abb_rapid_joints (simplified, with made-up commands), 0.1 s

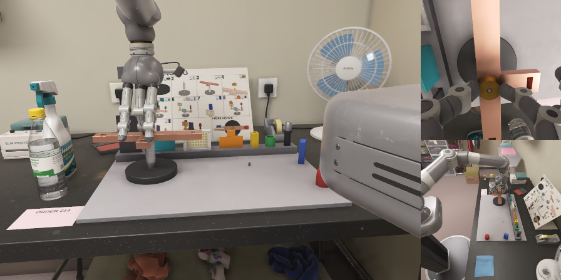R joints -54 77 -76 74 43 101 160, 684 215 149, -5 3 -100, -88 47 6, 24, tips 0 -26 175, 30 95 176, 0 20 177, -30 103 174. Torso joints 752. Camera -33 357 330, 87 -39 -30, -42 -91 -2
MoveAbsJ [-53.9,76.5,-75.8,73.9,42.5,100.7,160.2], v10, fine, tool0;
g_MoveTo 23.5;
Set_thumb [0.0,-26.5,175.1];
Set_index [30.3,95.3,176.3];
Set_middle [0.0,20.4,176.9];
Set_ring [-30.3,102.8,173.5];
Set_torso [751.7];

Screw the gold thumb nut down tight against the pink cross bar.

MoveAbsJ [-54.2,77.3,-76.8,74.2,43.6,101.4,164.9], v40, fine, tool0;
g_MoveTo 8.3;
Set_thumb [0.0,-0.2,163.9];
Set_index [30.3,95.2,176.4];
Set_middle [0.0,-17.8,156.5];
Set_ring [-30.3,107.9,170.0];
